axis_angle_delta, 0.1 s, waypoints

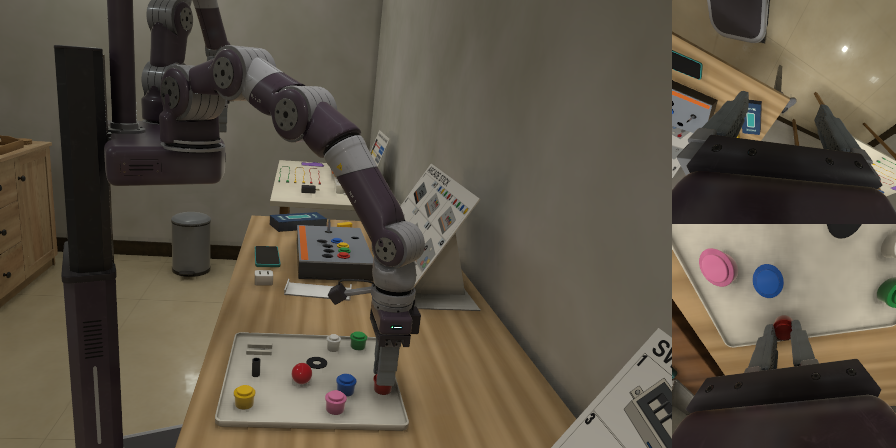R 289 -651 898, 0 0 -100, 33 94 0, 23. L 234 370 1170, 0 0 -100, 0 100 0, 94. Base. Camera -138 -1321 1380, 41 87 -28, 91 -41 7

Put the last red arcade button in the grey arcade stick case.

right position: 0.1 0.2 3.7; rotation: -0.83 0.53 -0.16 0.2; gripper: 0.0
left position: 0.0 0.1 0.0; rotation: -0.84 -0.55 -0.01 0.1
base: 0.0 0.0 0.0
